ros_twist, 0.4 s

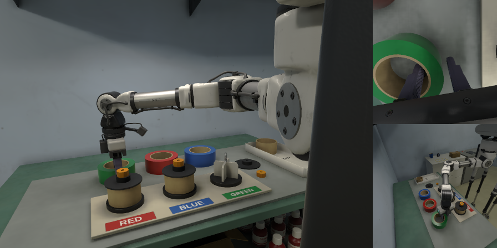R 807 152 843, 1 0 -100, -100 7 -1, 40. Base. Camera 87 255 1140, 88 -42 -21, -44 -90 -4

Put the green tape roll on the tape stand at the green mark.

twist: {linear: {x: 0.000, y: 0.000, z: 0.000}, angular: {x: 0.00, y: 0.00, z: 0.00}}
gripper: {position: 0.000}
cmd_vel: {linear: {x: 0.000, y: 0.000}, angular: {z: 0.000}}
